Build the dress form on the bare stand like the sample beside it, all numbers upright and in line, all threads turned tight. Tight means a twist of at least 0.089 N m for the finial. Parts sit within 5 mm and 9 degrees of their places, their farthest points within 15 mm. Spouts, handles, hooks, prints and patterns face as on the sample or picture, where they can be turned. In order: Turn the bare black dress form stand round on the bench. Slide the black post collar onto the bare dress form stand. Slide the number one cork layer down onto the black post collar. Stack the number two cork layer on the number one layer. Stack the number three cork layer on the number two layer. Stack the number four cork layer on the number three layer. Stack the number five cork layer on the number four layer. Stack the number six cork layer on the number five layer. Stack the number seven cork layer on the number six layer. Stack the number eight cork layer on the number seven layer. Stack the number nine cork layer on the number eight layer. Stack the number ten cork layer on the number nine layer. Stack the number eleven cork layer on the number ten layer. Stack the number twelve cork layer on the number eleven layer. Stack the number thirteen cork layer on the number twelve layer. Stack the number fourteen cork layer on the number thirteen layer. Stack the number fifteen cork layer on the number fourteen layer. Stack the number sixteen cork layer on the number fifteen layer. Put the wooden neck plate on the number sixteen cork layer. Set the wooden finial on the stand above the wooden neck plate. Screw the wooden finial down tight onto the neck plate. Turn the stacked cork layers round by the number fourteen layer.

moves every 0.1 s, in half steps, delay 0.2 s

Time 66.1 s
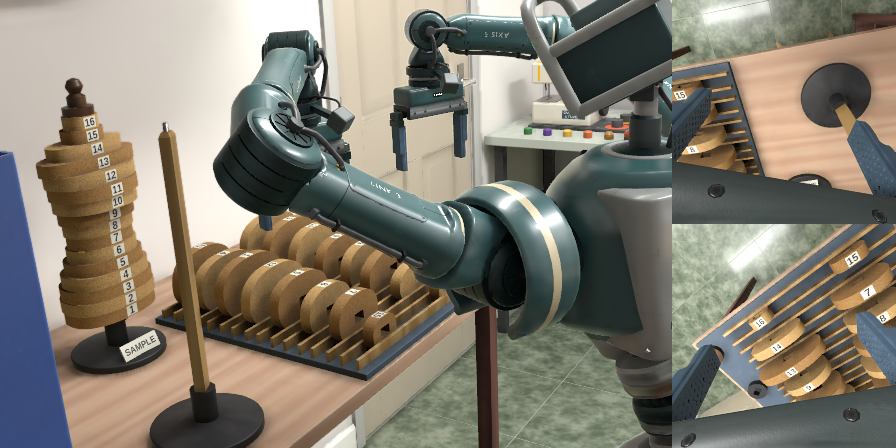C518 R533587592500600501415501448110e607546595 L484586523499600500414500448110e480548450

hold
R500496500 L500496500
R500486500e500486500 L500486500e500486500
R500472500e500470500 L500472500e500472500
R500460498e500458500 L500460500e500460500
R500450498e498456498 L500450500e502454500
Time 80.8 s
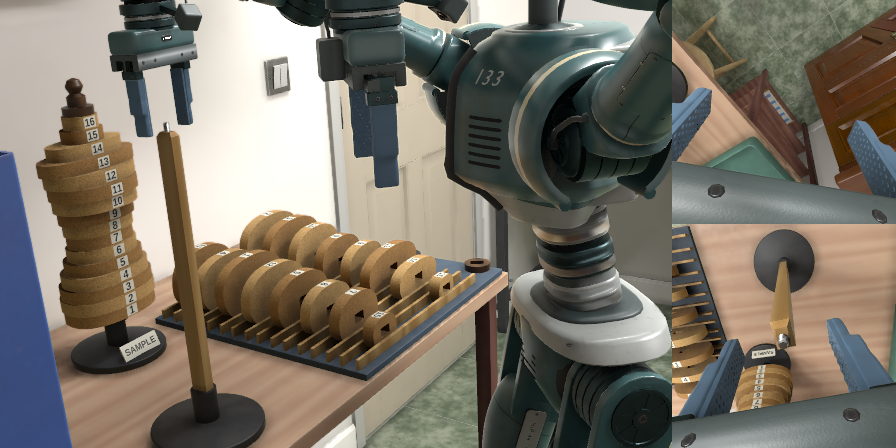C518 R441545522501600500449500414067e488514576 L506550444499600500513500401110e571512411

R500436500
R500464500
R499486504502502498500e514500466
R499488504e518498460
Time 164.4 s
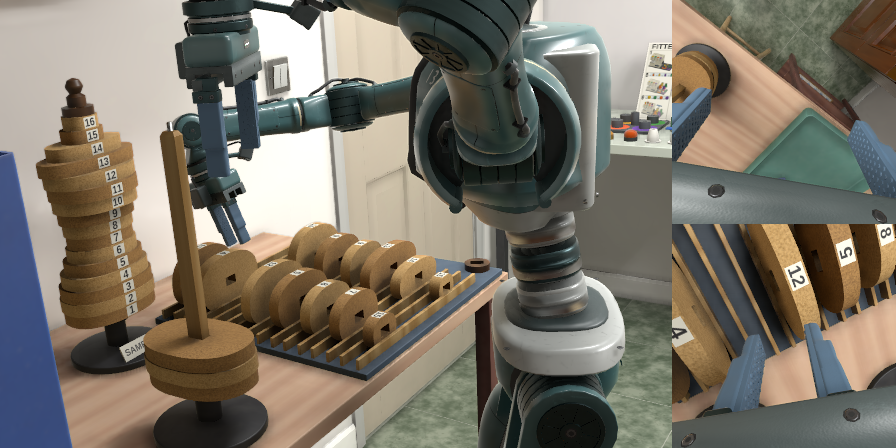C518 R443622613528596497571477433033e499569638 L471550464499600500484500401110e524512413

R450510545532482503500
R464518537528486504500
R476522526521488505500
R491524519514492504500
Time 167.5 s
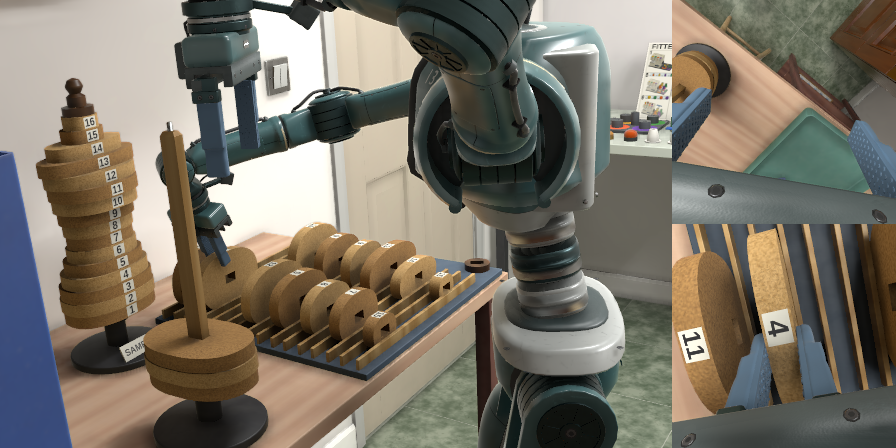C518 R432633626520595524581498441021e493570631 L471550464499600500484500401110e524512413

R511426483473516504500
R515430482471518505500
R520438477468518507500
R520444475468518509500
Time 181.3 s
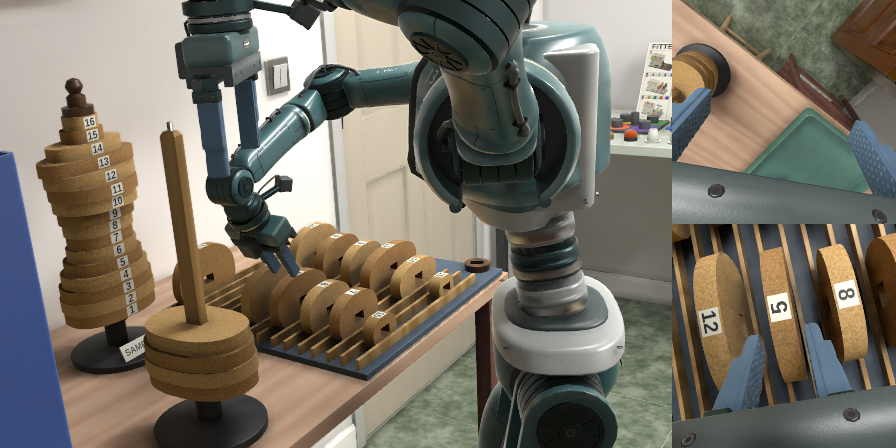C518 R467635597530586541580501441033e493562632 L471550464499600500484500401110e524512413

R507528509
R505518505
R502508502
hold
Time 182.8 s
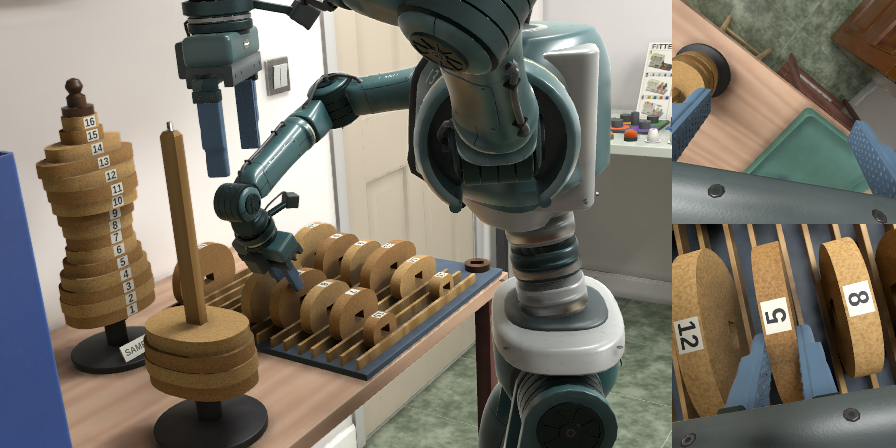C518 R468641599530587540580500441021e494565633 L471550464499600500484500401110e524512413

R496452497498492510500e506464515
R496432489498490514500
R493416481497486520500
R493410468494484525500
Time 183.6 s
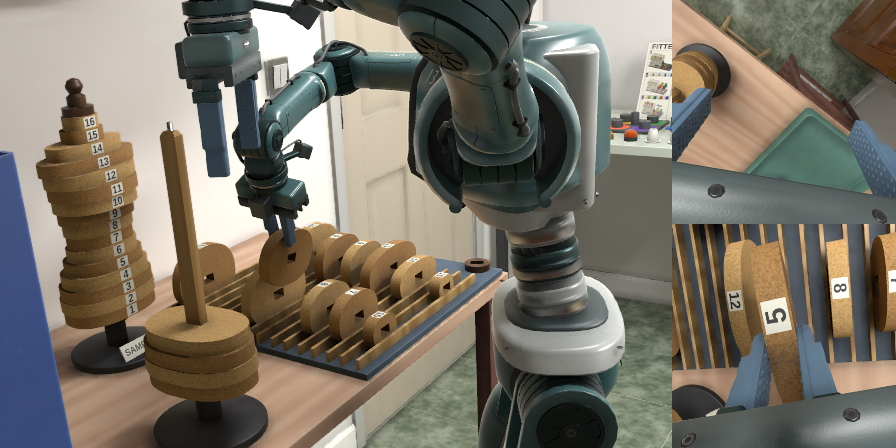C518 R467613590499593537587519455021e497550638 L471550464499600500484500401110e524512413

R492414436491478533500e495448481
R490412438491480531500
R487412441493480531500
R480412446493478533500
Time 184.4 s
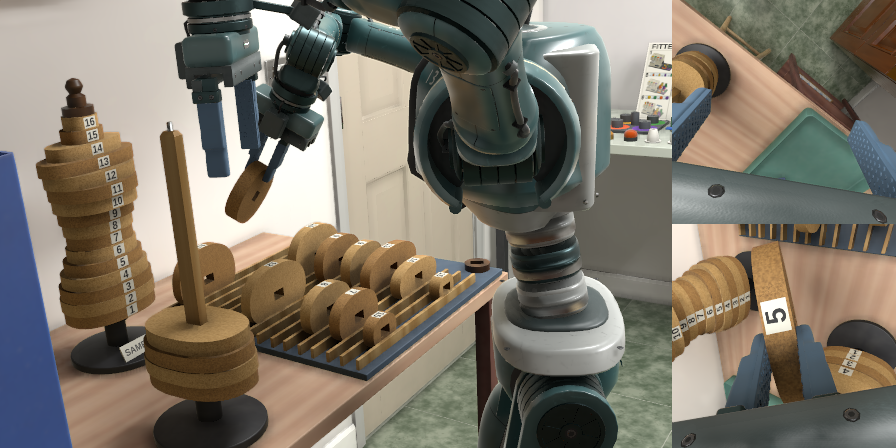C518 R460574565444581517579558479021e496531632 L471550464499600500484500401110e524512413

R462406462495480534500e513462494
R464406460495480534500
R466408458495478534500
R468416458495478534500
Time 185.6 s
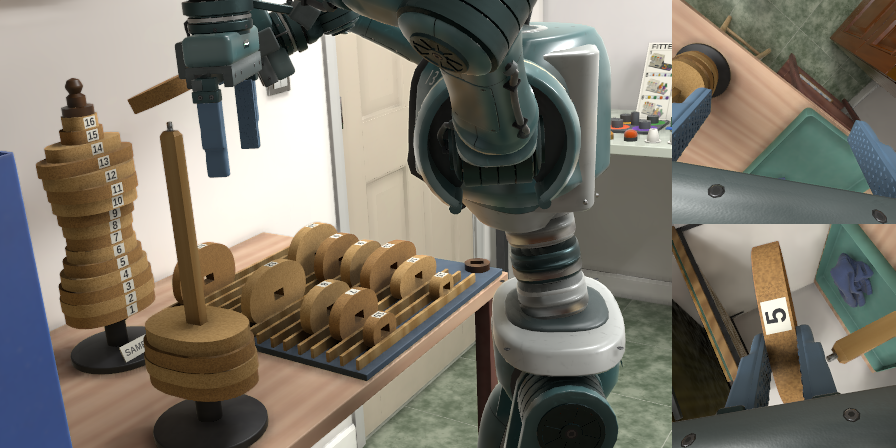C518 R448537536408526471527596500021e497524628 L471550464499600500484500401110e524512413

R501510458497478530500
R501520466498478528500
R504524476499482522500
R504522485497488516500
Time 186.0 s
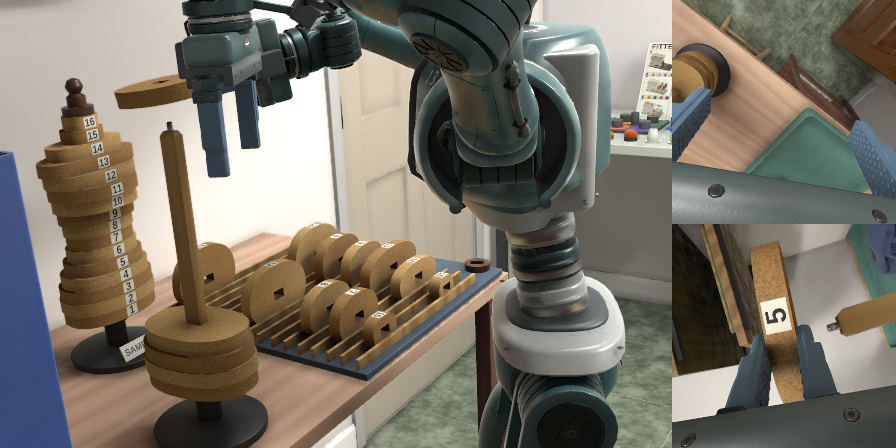C518 R448540528410507456507600501021e493530627 L471550464499600500484500401110e524512413

R503518492498492512500
R501514496
R500506500500498502500
R500500500
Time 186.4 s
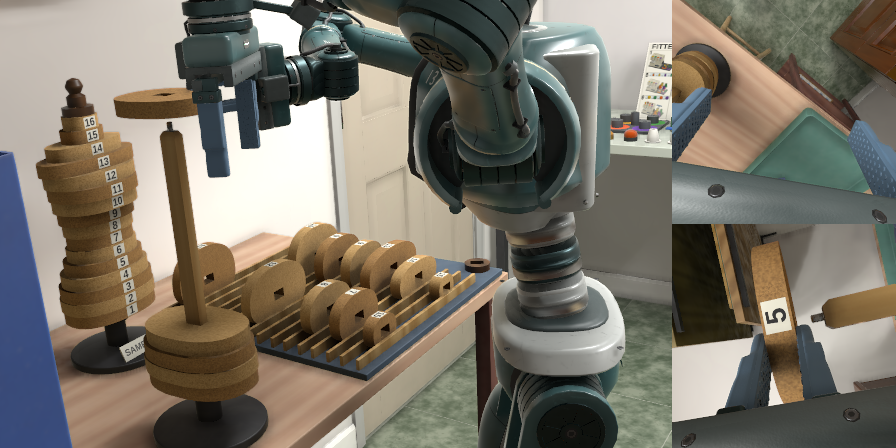C518 R449544526412500452501600500021e492536628 L471550464499600500484500401110e524513413

hold
hold
R500502502
R502504500
R504508501500502502500
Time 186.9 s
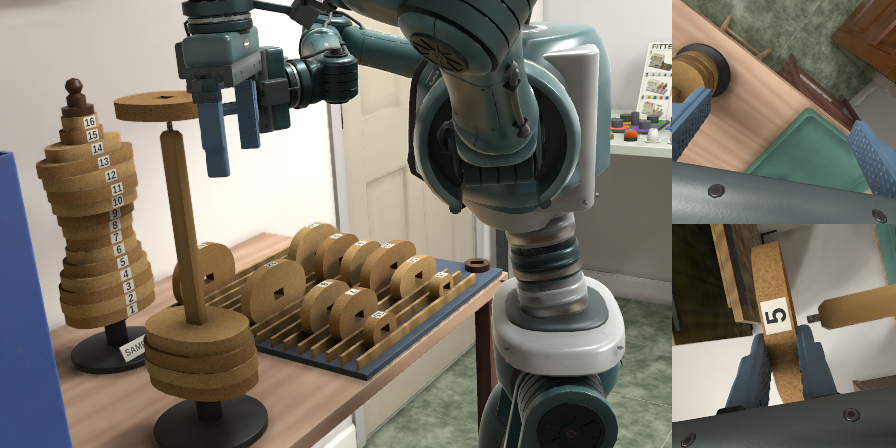C518 R449544526413500452501600500021e492537628 L471550464499600500484500401110e524513413

R502510500
R500512500
R500510500
R502510500
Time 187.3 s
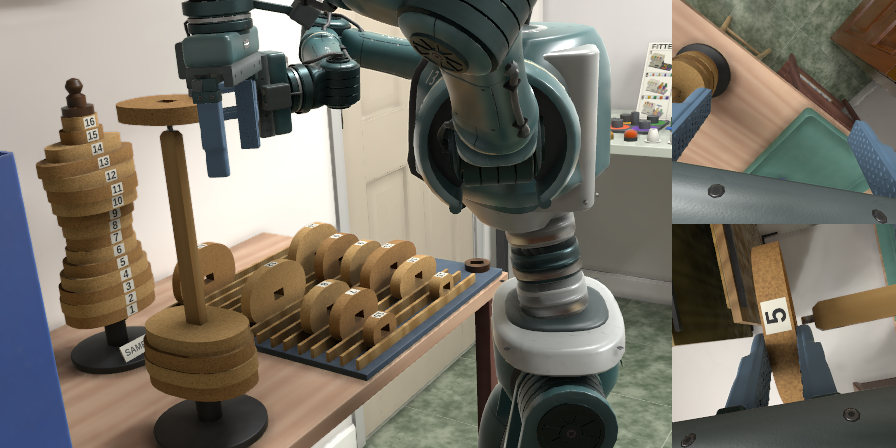C518 R449546526412500452500600500021e491538628 L471550464499600500484500401110e524512413

R502510500
R500512500
R500510498
R500510500
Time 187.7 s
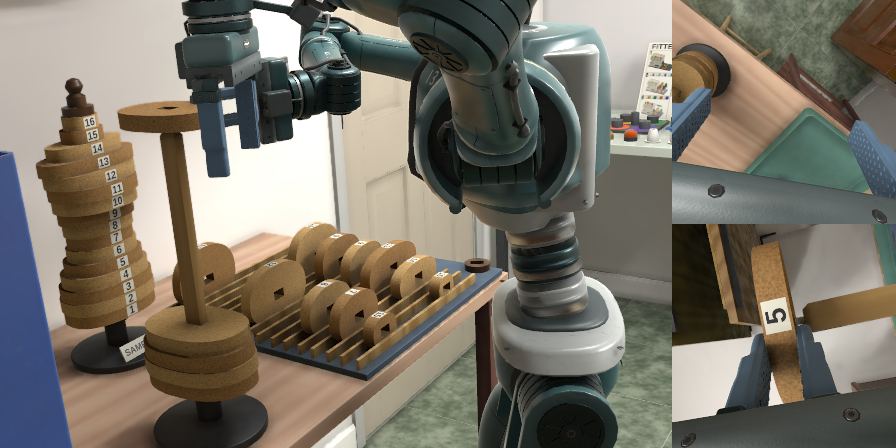C518 R449548526412500452500600500021e491540627 L471550464499600500484500401110e524512413

R500510500
R500510500
R500510500e499502496
R500508500e500496500
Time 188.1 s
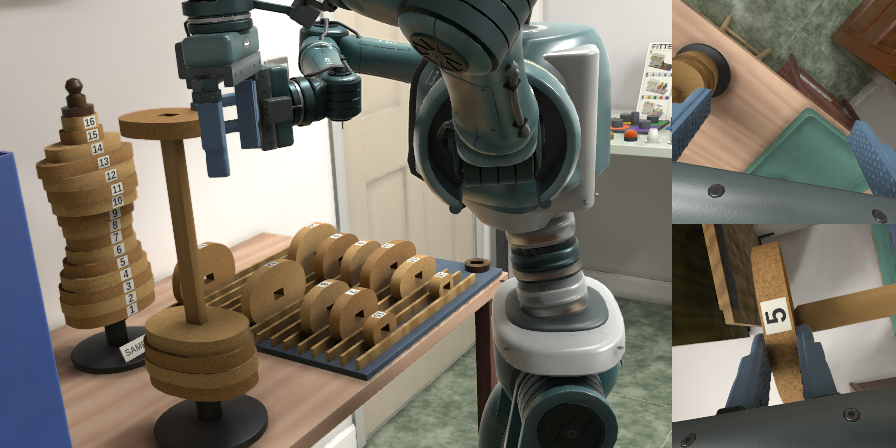C518 R449550526412500452500600500021e491542627 L471550464499600500484500401110e524512413

R500504500e500498500
hold
hold
hold
R500512500
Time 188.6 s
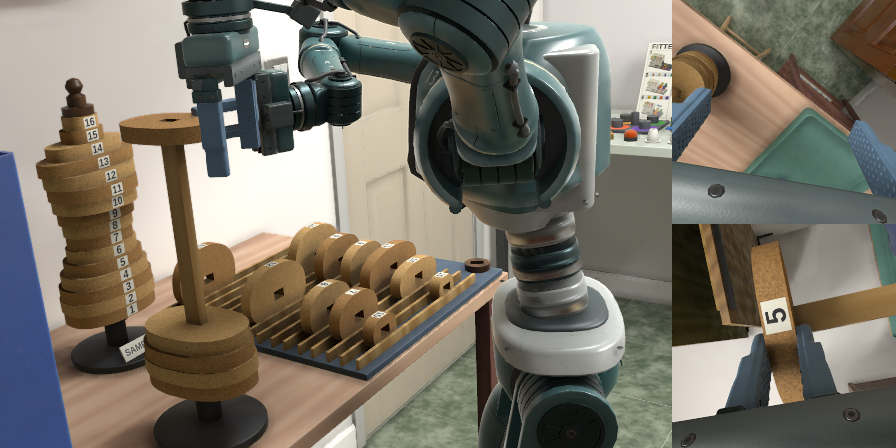C518 R449551526412500452500600500021e490541627 L471550464499600500484500401110e524512413

R500528500
R502556500
R502578498500500498500
R502594498e491562493
R500598500e495560491
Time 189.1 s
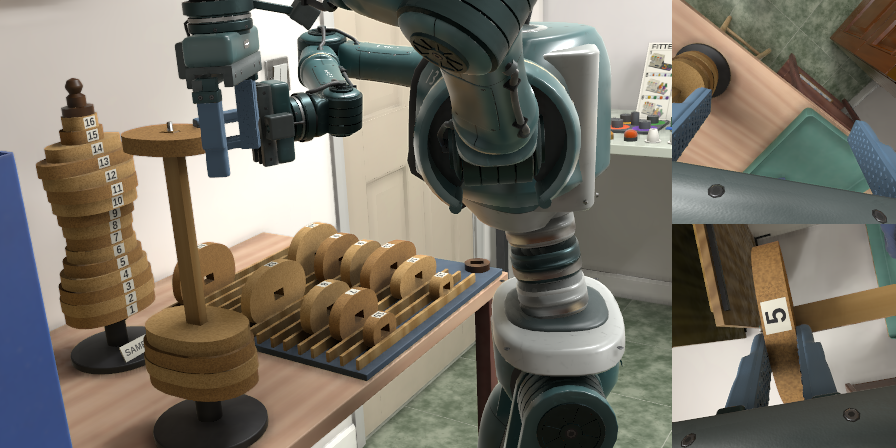C518 R449561526412500452500600500021e489549626 L471550464499600500484500401110e524512413

R502600500e499564496
R502600500e501564494
R502600498e504566490
R502600498e506564489
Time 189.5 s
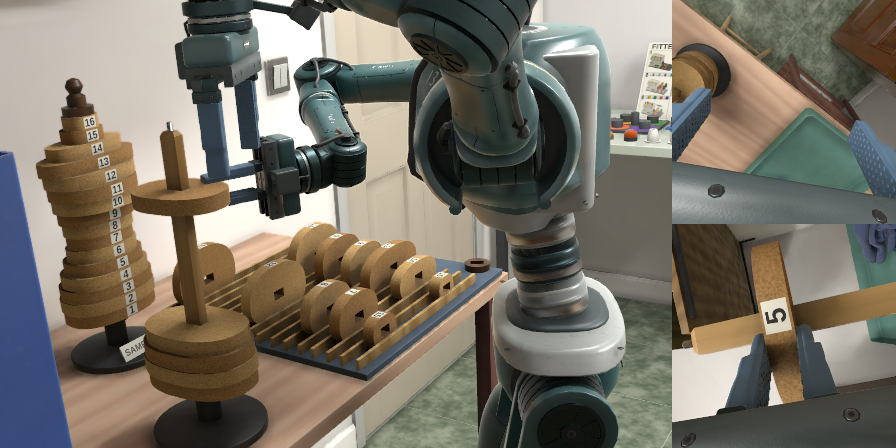C518 R449579526412500452500600500021e489562625 L471550464499600500484500401110e524512413

R504594499500498498500e509558491
R504588499e509550491
R504572499e507540491
R504556499e506530491
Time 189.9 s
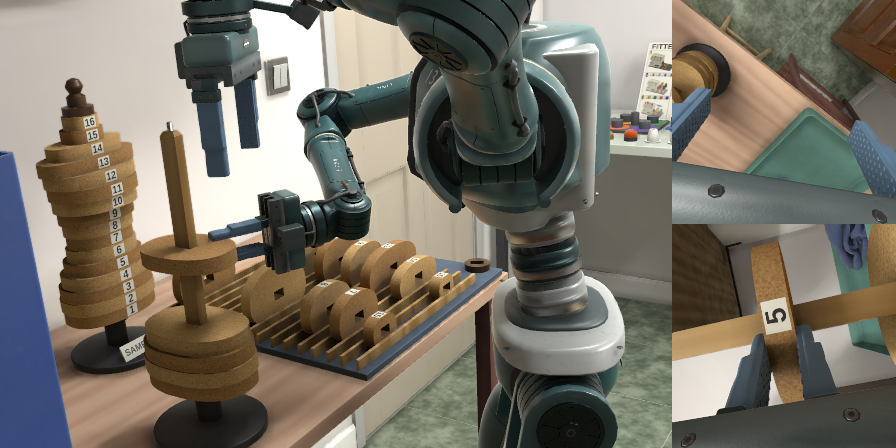C518 R449601526412500452501600499021e490575623 L471550464499600500484500401110e524512413

R504536499
R504520499
R504508499
hold
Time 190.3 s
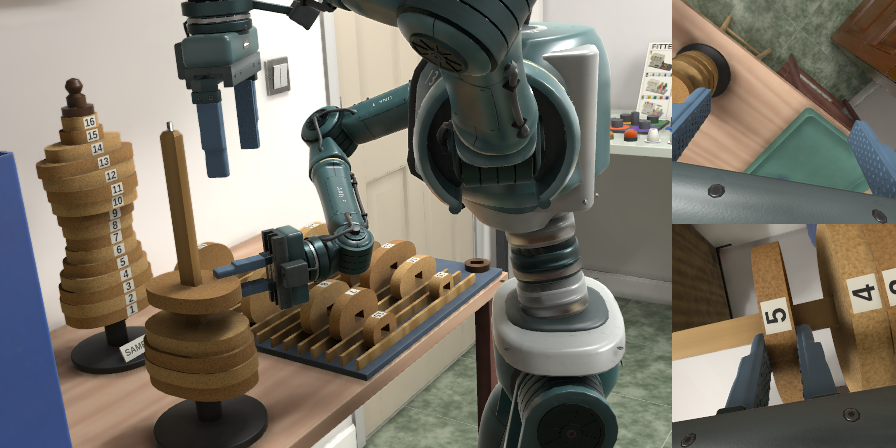C518 R449610526412500452501600499021e491580621 L471550464499600500484500401110e524513413

hold
R500500500500500500500
hold
hold
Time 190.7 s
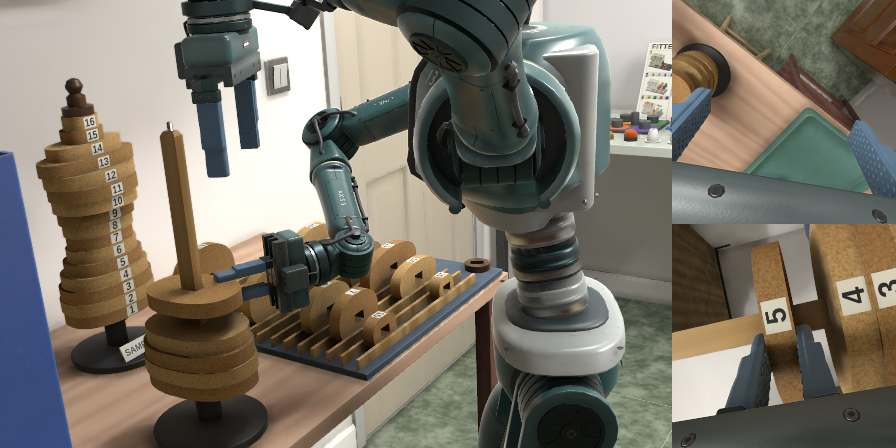C518 R449610526412500453501600499021e491580621 L471550464499600500484500401110e524513413

hold
R500496500500500500512
hold
hold
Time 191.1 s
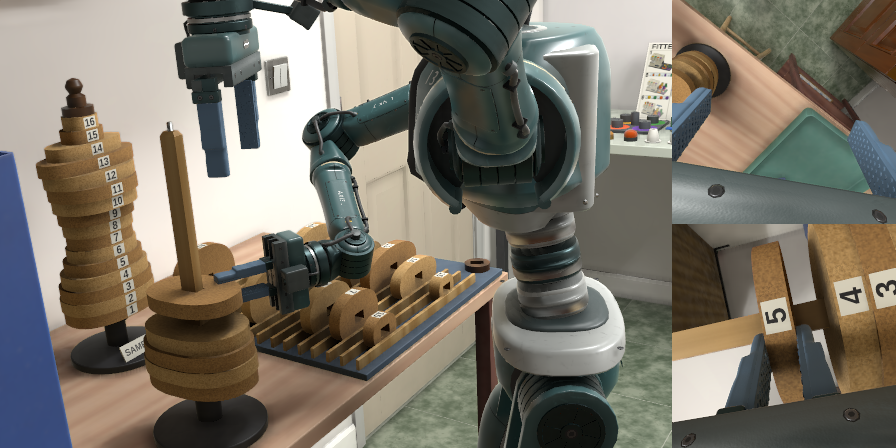C518 R449610526412501453501600499028e491580621 L471550464499600500484500401110e524513413

R500500500
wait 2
R506500503
R514500504
R525500510500498498500
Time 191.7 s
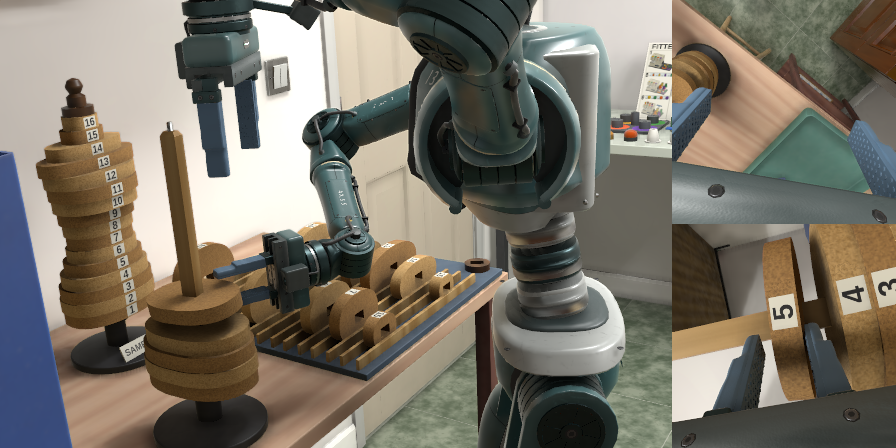C518 R449610526412500453501600499033e491580621 L471550464499600500484500401110e524513413

R532498515
R539492522500502498500
R542488529500504498500e511496522
R536492538501506492500
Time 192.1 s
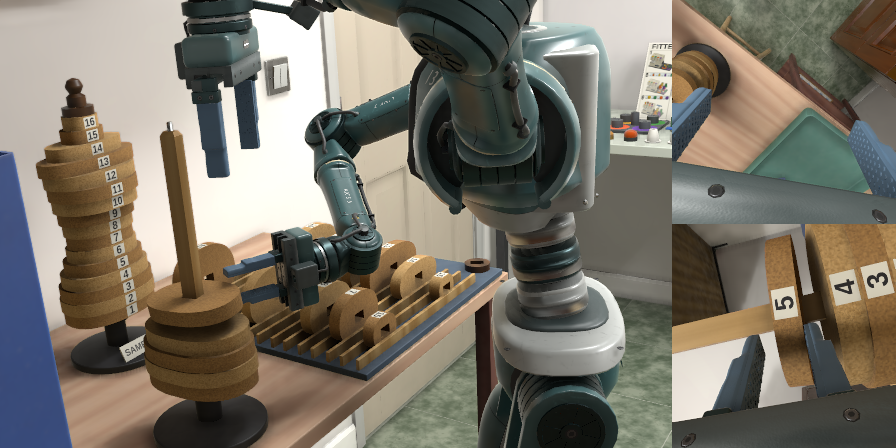C518 R454610529412502452502600500033e493581625 L471550464499600500484500401110e524513413

R524496550502510486500
R508504564503514480500
R496512578502516474500e528468553
R484526589503520470500e533466558
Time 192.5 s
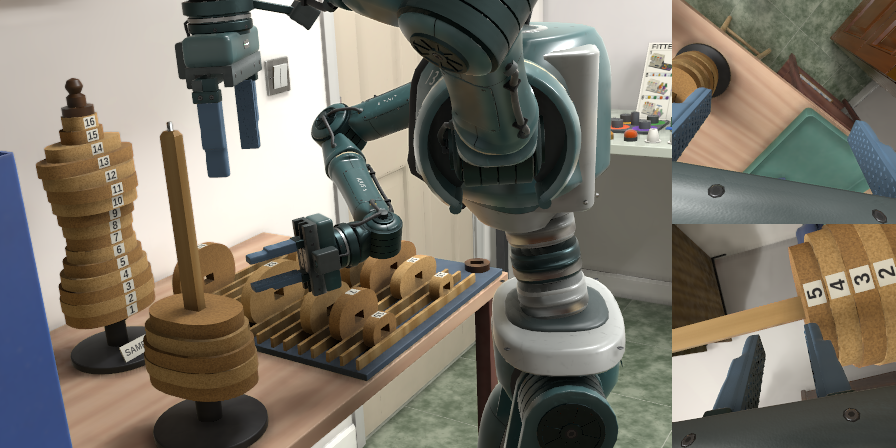C518 R461609540410511458511599501033e497578632 L471550464499600500484500401110e524513413

R477536596503522468500e538466555
R477538592503522468500e537466550
R483532584503522468500e530462541
R490524573505522468500e524466530
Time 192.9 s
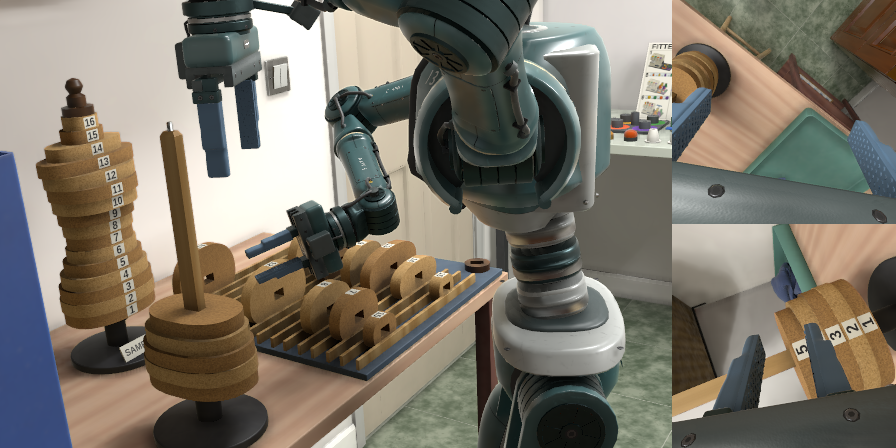C518 R456615558409531472533594500033e504571644 L471550464499600500484500401110e524513413

R496516564505522468500e517464523
R501508555507522469500e508464513
R506502550507522469500e505464509
R509500548509522469500e501464504
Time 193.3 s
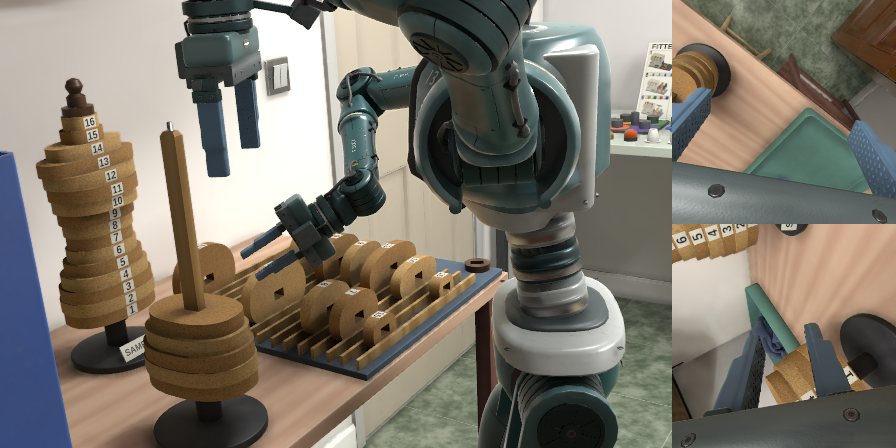C518 R455619572416552487553585497033e508563649 L471550464499600500484500401110e524513413

R511500546507524469500e498466500
R513500547507524469500
R517502549507522469500
R524502554507522469500
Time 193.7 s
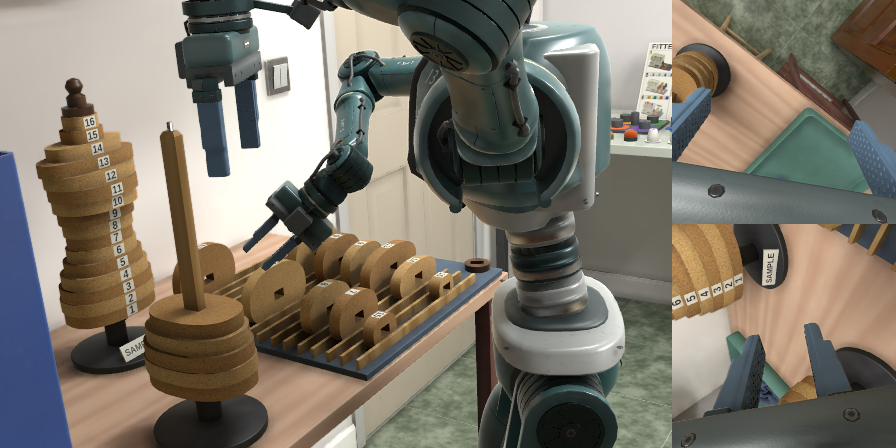C518 R456619581426568502567573492033e509556650 L471550464499600500484500401110e524513413

R531504560509522467500
R540506565509522467500
R548508568507524469500
R554510571507524469500e537484524
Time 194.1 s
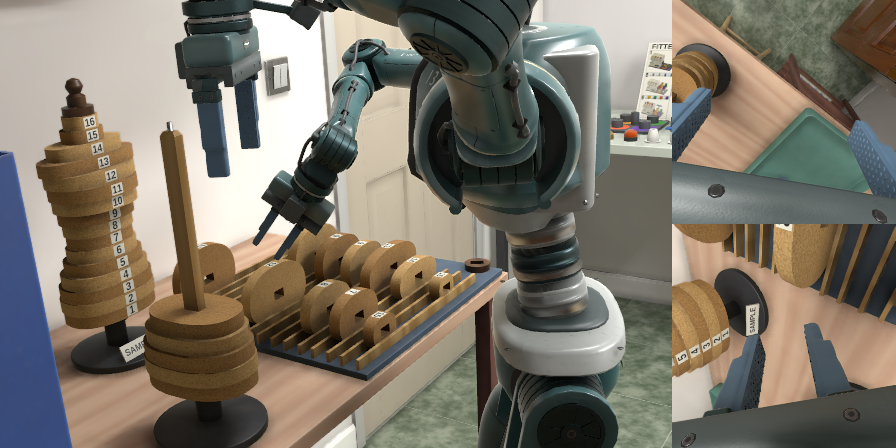C518 R462620594448583518582555483033e513552653 L471550464499600500484500401110e524513413

R553510573507522469500e537488520
R555508574507522469500e541492521
R555508574507522469500e540494518
R555508574509522469500
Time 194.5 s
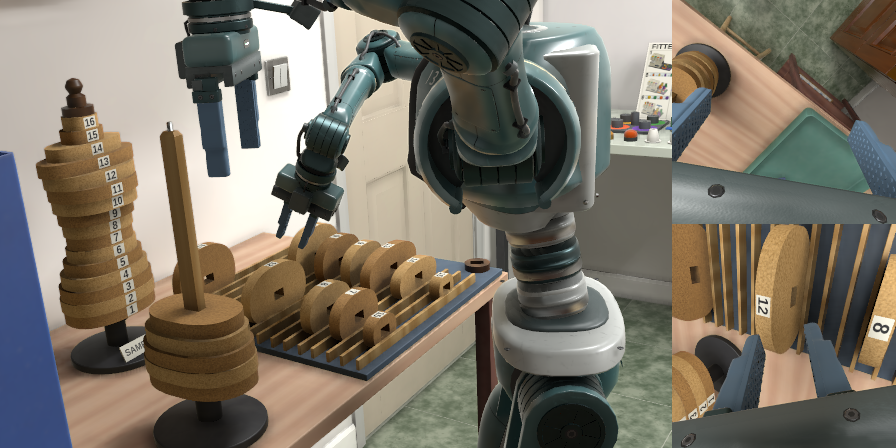C518 R472621608468590528588539473033e521550658 L471550464499600500484500401110e524513413

R555508572509522469500
R556510570507524469500
R554512567507524469500
R549522560507522469500
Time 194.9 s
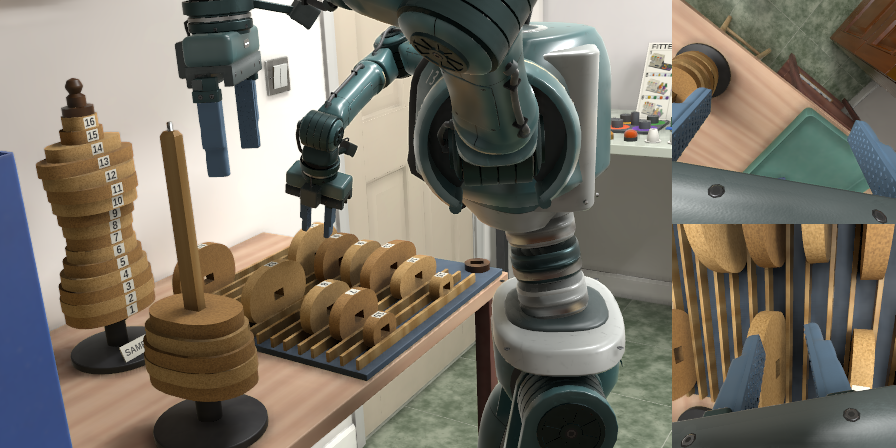C518 R483623623493593537589522461033e529550662 L471550464499600500484500401110e524513413

R542530551507520471500
R533534538506516477500
R524532528505514483500
R516526517504510486500
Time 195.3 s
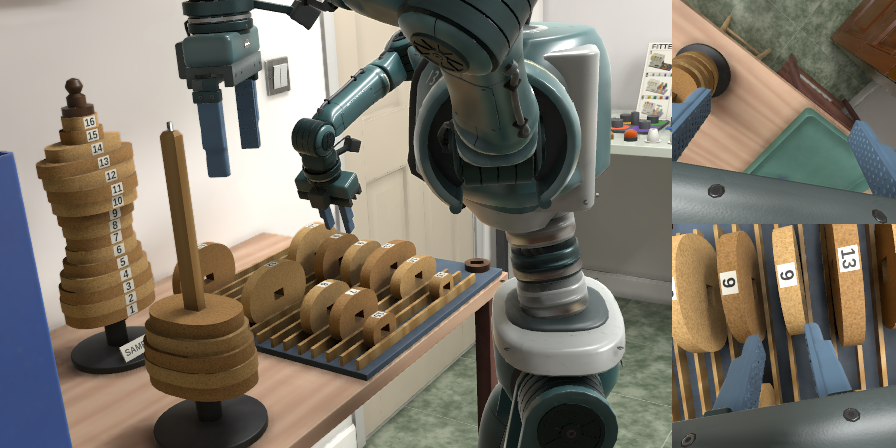C518 R493629636521589540584504447033e531552663 L471550464499600500484500401110e524513413

R509518507
R504510503501502496500
hold
R500500500500500500500
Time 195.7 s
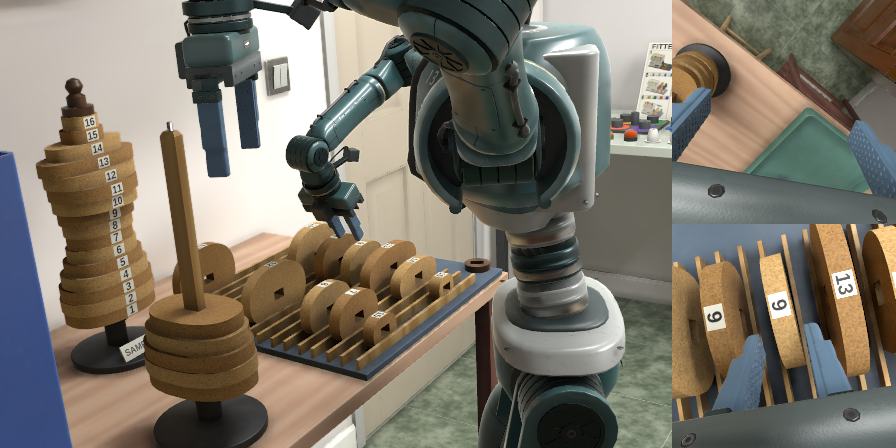C518 R495633638528587540582500443033e530554662 L471550464499600500484500401110e524513413

hold
hold
R500506502
R501512504502498500500
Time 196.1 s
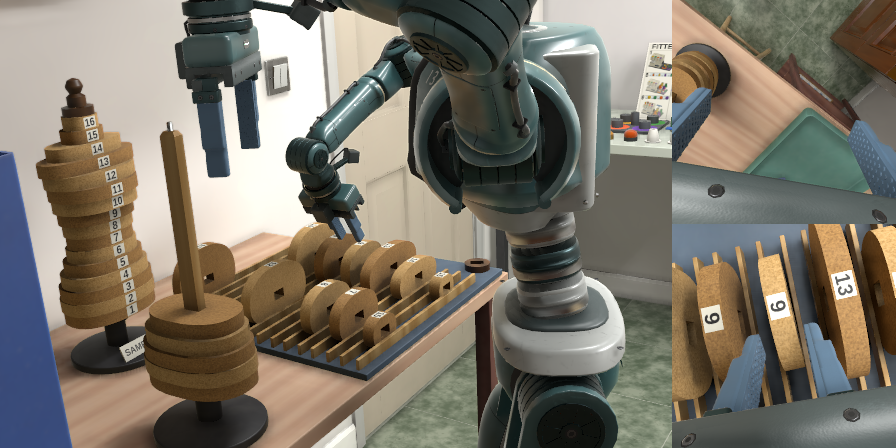C518 R495633638529587540582499443033e530554662 L471550464499600500484500401110e524513413

R507524507502496500500
R509532509e498504500
R510538514500496502500
R508536513
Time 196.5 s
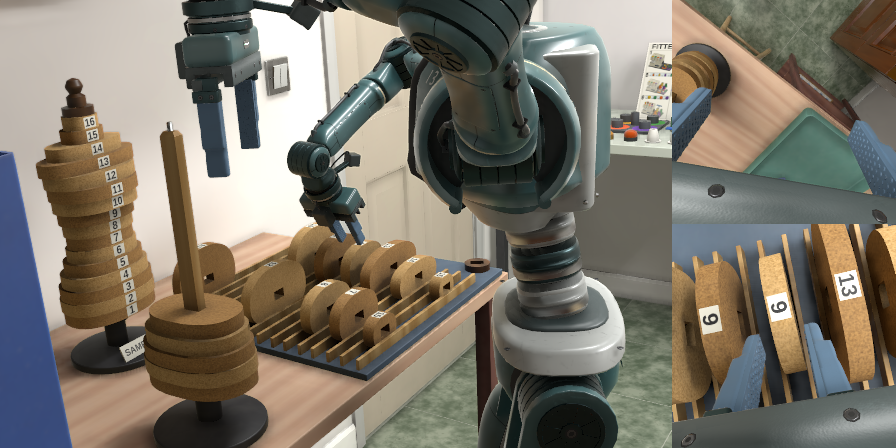C518 R496637639528587541583500444033e530555662 L471550464499600500484500401110e524512413

R509528509
R503518505
R502508502
hold
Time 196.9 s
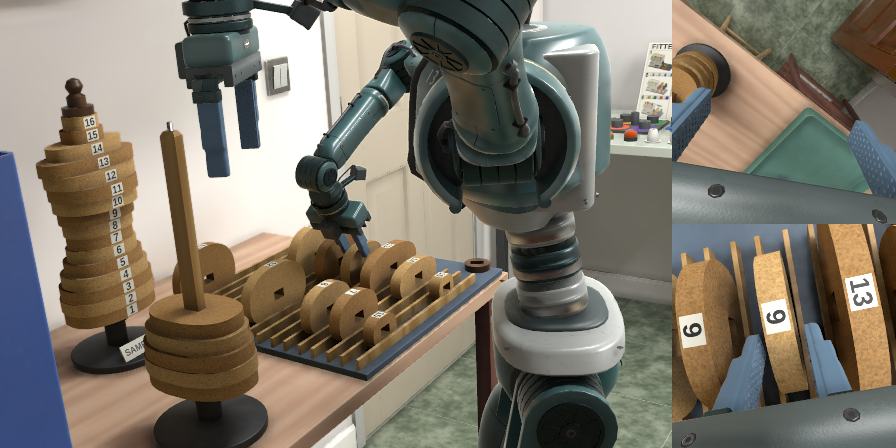C518 R498644642527587542584501445033e530557662 L471550464499600500484500401110e524512413

hold
hold
R500500500500500500467
hold
hold
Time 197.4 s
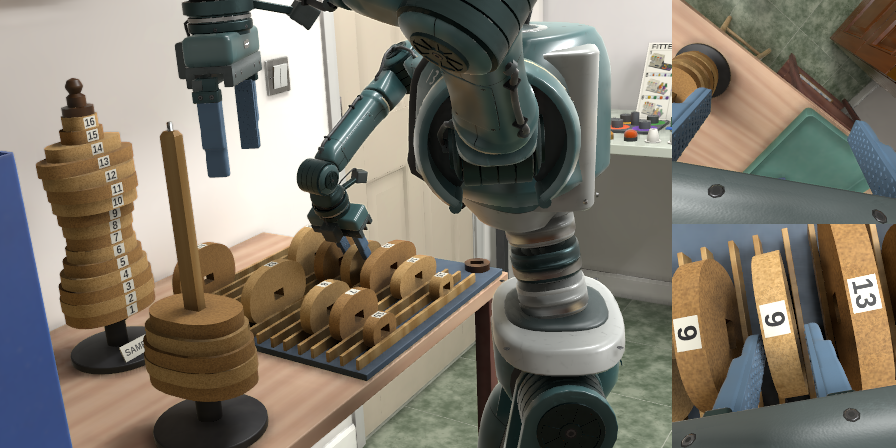C518 R498644642527587542584501445033e530557662 L471550464499600500484500401110e524512413

hold
R500500500
hold
R500494500
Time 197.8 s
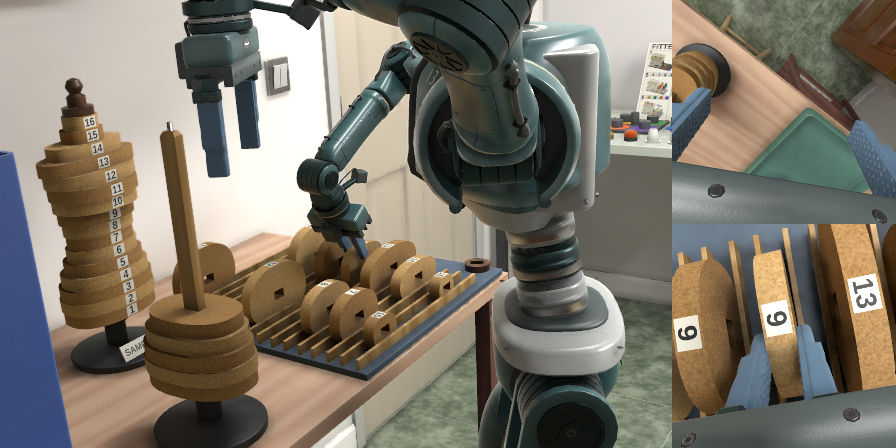C518 R498644642527587542584501445021e530557662 L471550464499600500484500401110e524512413

R500486500
R498470500500498502500
R498450500499496506500
R496426499499494508500
R494408497498494510500
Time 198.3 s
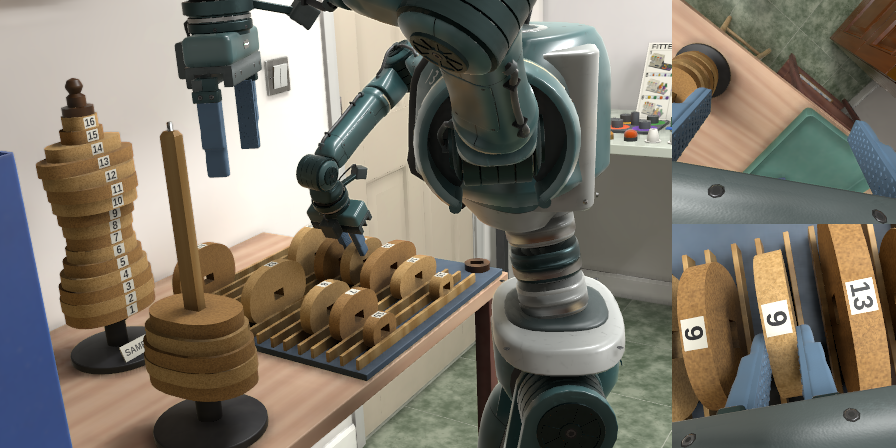C518 R498640642525587542584501446021e533555664 L471550464499600500484500401110e524512413

R487400490498490512500
R479402478496488514500
R469410465495484517500e508472499
R458418449495480521500e490470496
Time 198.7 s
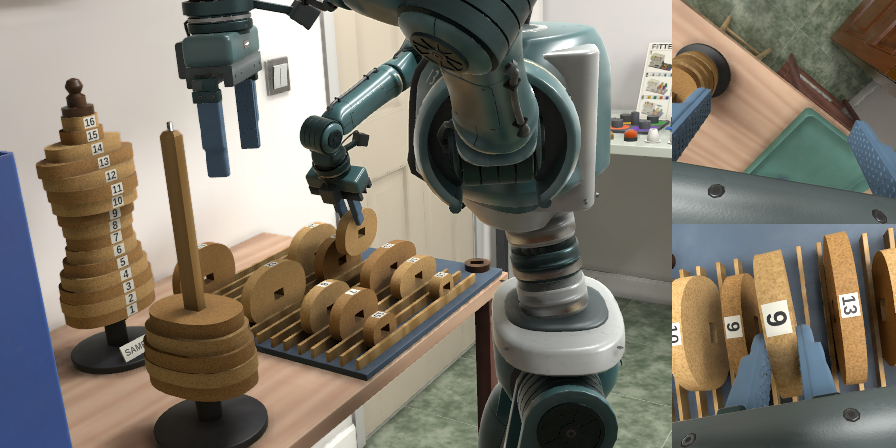C518 R496621640515590542587508451021e542550666 L471550464499600500484500401110e524512413

R448426435494476525500e475468492
R439432424494474527500
R436436421493474529500
R436436417491474529500
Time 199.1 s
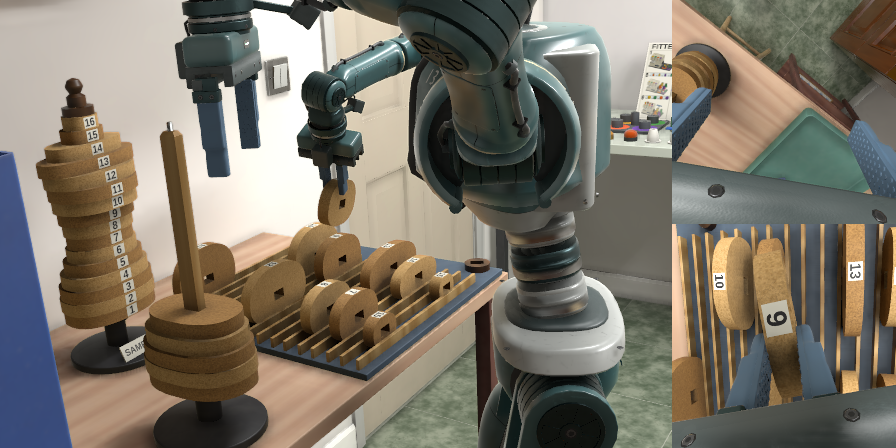C518 R487604629495592538591520464021e537544664 L471550464499600500484500401110e524512413

R438434419491472529500
R438434419491472529500e463466480
R442434422491474531500e469464479
R445434424491476531500e473468479
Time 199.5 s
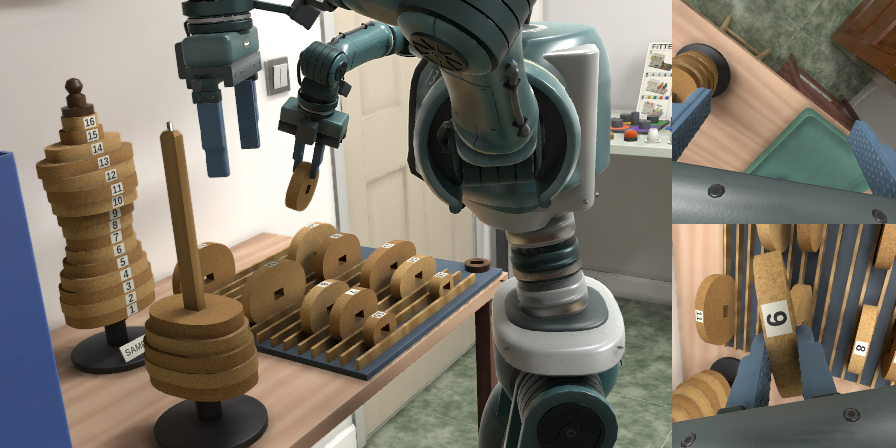C518 R475590612469590530591538481021e528537660 L471550464499600500484500401110e524512413

R450432429491476531500e478474482
R454432432489476531500e484480485
R458432435489476533500e490482488
R461432437489476533500
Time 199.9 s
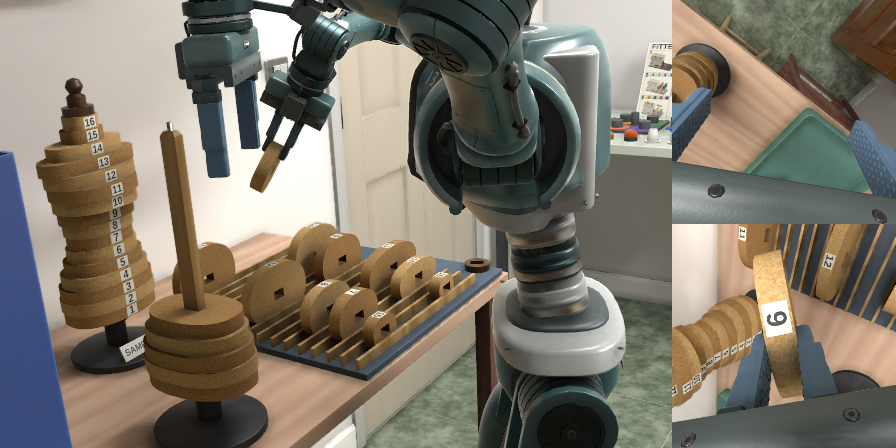C518 R463574594443581514581558494021e523531656 L471550464499600500484500401110e524513413

R461432437491478533500
R461430437491478533500
R464432436489478533500
R466434434489478533500
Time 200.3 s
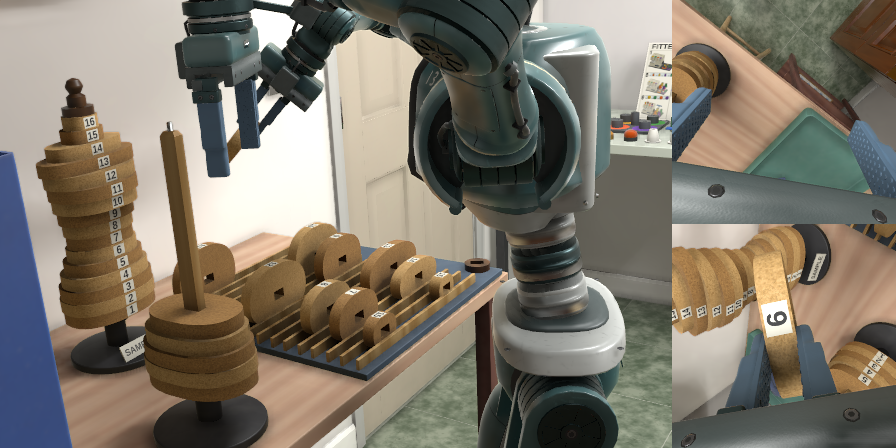C518 R456562582427569500569573501021e521528653 L471550464499600500484500401110e524513413

R471440427491478533500
R475446417491478533500e468486473
R480454408491478533500
R488462399492480535500
